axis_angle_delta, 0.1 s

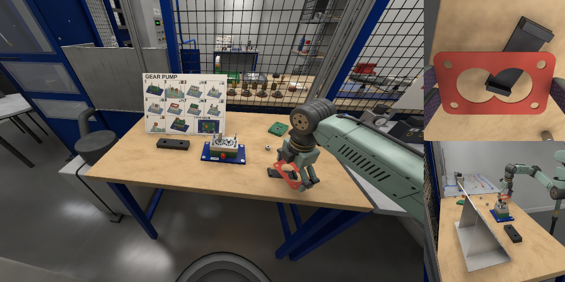R 605 -203 891, 12 -17 -98, 88 47 3, 116. Base. Camera 240 16 1296, 76 14 -63, 18 -98 0

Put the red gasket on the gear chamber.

position: 1.1 4.2 2.9; rotation: 0.04 0.29 0.96 11.0; gripper: 11.3
base: 0.0 0.0 0.0
